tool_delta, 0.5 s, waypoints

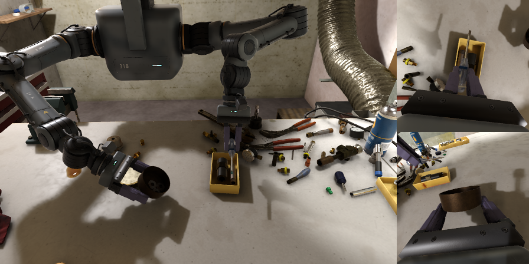R -147 504 501, 88 46 -16, -18 0 -98, 81. L 91 460 616, -4 91 -40, -100 0 10, 22. Base. Camera 555, -1 55 83, 100 2 0

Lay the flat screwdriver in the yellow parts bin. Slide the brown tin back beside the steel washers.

R493501532499487500491 L500495499501501500478
